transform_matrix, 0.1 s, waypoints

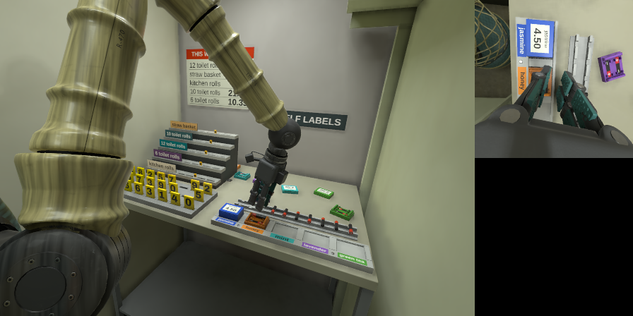R 356 -608 918, 20 16 -97, 61 -79 -1, 22. Camera -212 -368 1249, 92 -26 -30, -26 -96 4
matrix: 0.763 0.614 0.203 0.356 0.592 -0.789 0.164 -0.608 0.260 -0.005 -0.965 0.918; gripper: 0.022

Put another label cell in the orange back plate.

matrix: 0.848 0.479 0.226 0.361 0.461 -0.878 0.129 -0.617 0.261 -0.005 -0.965 0.919; gripper: 0.025
